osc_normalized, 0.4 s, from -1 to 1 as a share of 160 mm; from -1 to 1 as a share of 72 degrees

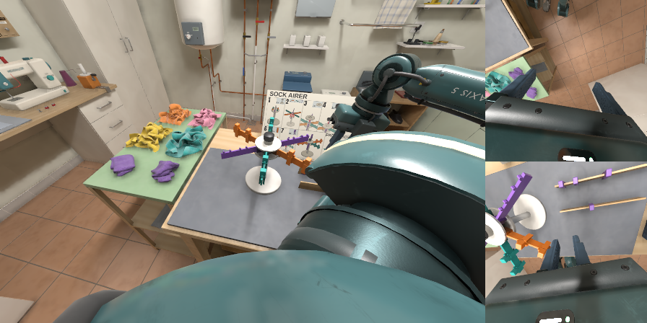R 178 -496 244, 13 10 -99, -77 -62 -16, 26. L 387 228 506, 0 0 -100, 0 100 0, 110. Base. Head -42 44. Camera 90 -55 544, 54 -48 -69, -67 -74 0

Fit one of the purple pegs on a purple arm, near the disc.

[0.223, -0.207, -0.379, 0.158, 0.005, -0.562, 0.53, 0.000, 0.000, 0.000, 0.000, 0.000, 0.000, -1.00, 0.000, 0.000, 0.000, 0.000, 0.000]
